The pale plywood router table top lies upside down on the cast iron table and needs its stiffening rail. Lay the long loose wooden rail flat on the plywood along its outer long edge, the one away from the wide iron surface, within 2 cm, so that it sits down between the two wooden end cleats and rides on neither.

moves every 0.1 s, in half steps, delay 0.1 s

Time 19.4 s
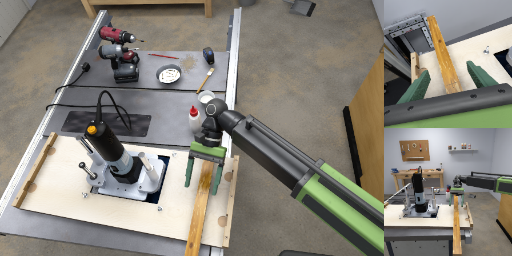C556 R480717327474562426406500533082e515675358

R500542500e502548504
Re500530504
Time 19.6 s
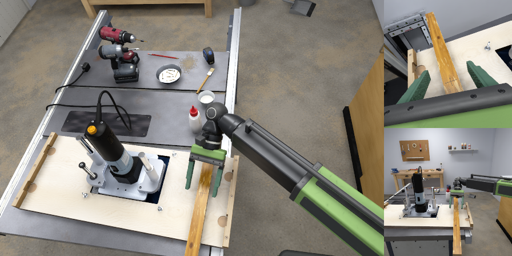C556 R480721327474561425406500533082e515680358

hold
hold
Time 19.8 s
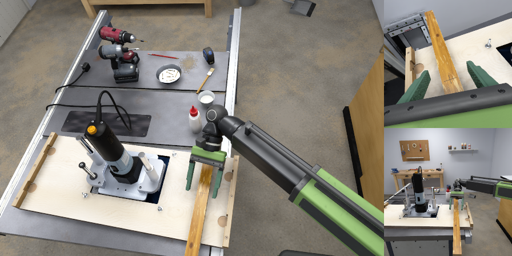C556 R480722327474561425406500533082e515681358

hold
R502510502504496498500
R502518502508492497500
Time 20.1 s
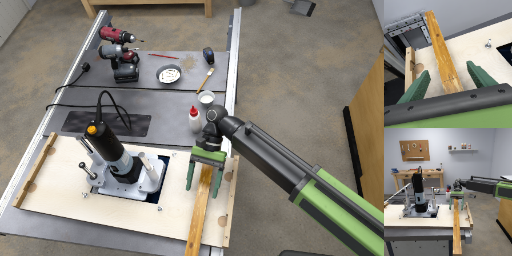C556 R480722327474561425406500533082e515681358

R504528502514486495500
R504534502518484495500
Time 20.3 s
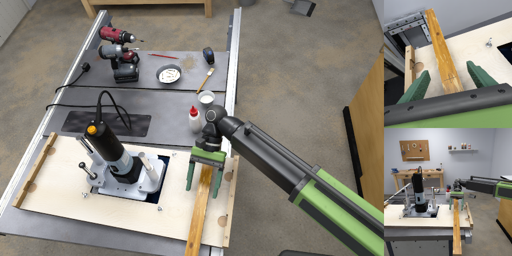C556 R481724327476563426405500531082e513681358

R504532502518484495500
R504528502516486497500
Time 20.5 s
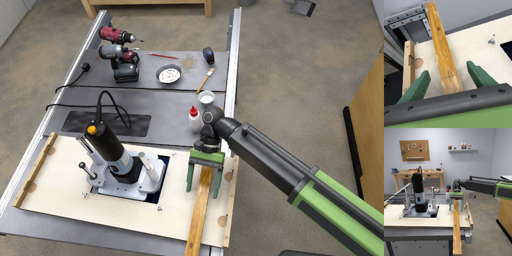C556 R481726327481567429403500526082e511681356

R502520502512490497500
R502514502508494499500
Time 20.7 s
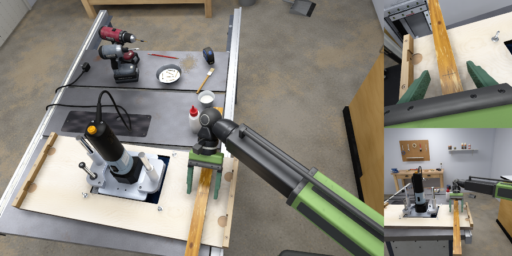C556 R481728327484571431403500522082e509681355

hold
hold
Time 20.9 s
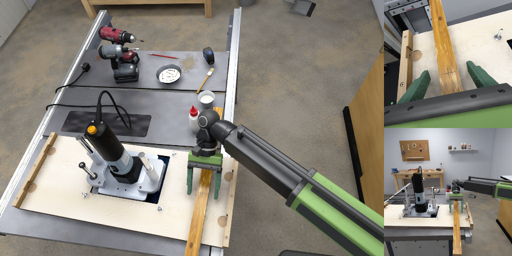C556 R481730327485572432402500521082e509681355

R500502500
R500502500500500500460
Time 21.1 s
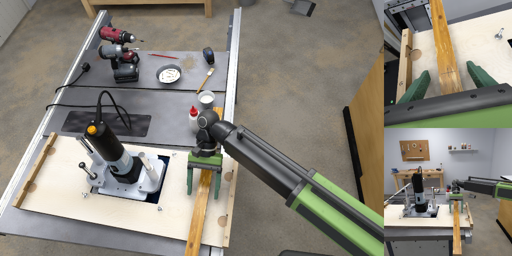C556 R481730327486572433402500521082e509681355

R500500500500500500460
R500500500500500500460
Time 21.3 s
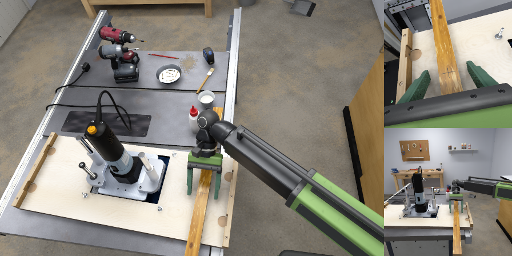C556 R481730327486573433402500521073e509681355

R500500500500500500460
R500500500500500500460
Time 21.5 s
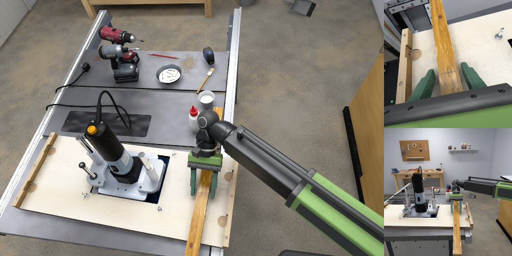C556 R481730327486573433402500521044e509681355

R500500500500500500460
hold
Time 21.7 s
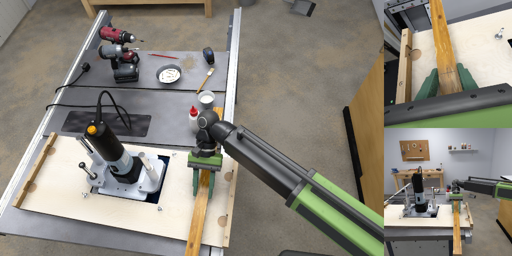C556 R481730327486573433402500521041e509681355

hold
R500496500
R500482500e500482502
R500464500e500464502
R502448500e500450502
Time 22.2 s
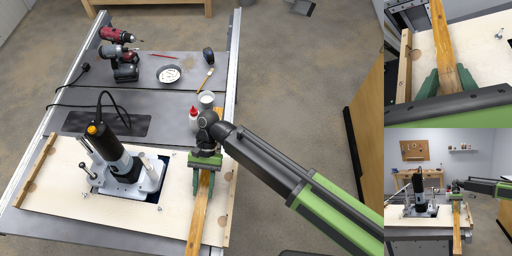C556 R481729327486573433402500521041e509679355

R502442502e500446504
R502454502e500456502
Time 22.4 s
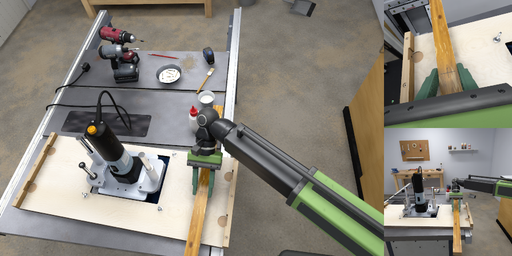C556 R481724327486573433402500521041e509674355

R500472500
hold
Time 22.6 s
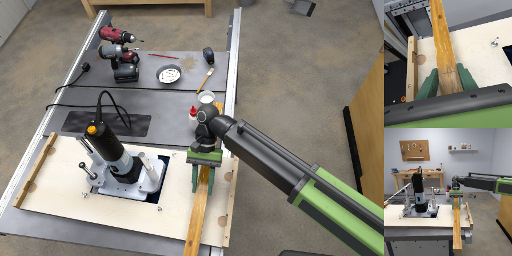C556 R481720327486573433402500520041e509671355

hold
hold
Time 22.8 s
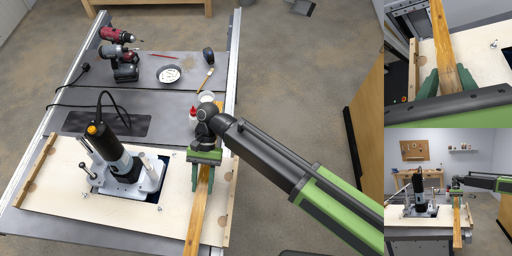C556 R481720327486573433402500521041e509671355

R492498495500506500500
R481498491498512500500
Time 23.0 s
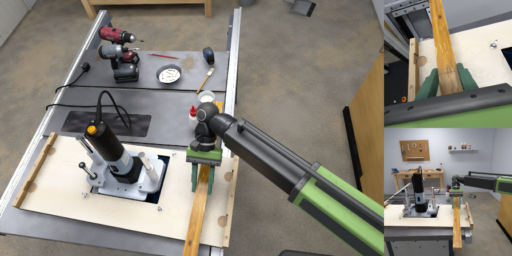C556 R481720327485573433402500521041e509671354

R467498481500522500500
R456498475500528500500
